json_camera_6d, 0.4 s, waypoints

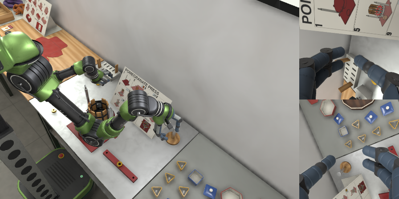R 88 139 970, 31 71 63, -87 47 -11, 42, tips 0 -30 145, 12 29 147, -12 29 146. L -269 -141 1521, 47 -1 88, -44 86 25, 15, tips 0 17 145, 12 -15 147, -12 -16 146. Base. Camera 1291, 6 -66 -75
{"right": {"position": [0.088, 0.139, 0.970], "rotation": [0.377, 0.516, -0.769, -0.874, 0.472, -0.112], "gripper": 0.042, "thumb": [0.000, -0.030, 0.145], "index": [0.012, 0.029, 0.147], "middle": [-0.012, 0.029, 0.146]}, "left": {"position": [-0.269, -0.141, 1.521], "rotation": [0.766, 0.503, -0.400, -0.438, 0.864, 0.248], "gripper": 0.015, "thumb": [0.000, 0.017, 0.145], "index": [0.012, -0.015, 0.147], "middle": [-0.012, -0.016, 0.146]}, "base": [0.000, 0.000, 0.000]}

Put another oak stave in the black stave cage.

{"right": {"position": [0.088, 0.139, 0.970], "rotation": [0.377, 0.516, -0.769, -0.874, 0.472, -0.112], "gripper": 0.042, "thumb": [0.000, -0.031, 0.145], "index": [0.012, 0.029, 0.147], "middle": [-0.012, 0.029, 0.146]}, "left": {"position": [-0.263, -0.230, 1.624], "rotation": [0.332, 0.914, -0.234, -0.804, 0.404, 0.436], "gripper": 0.015, "thumb": [0.000, 0.016, 0.145], "index": [0.012, -0.015, 0.147], "middle": [-0.012, -0.015, 0.146]}, "base": [0.000, 0.000, 0.000]}
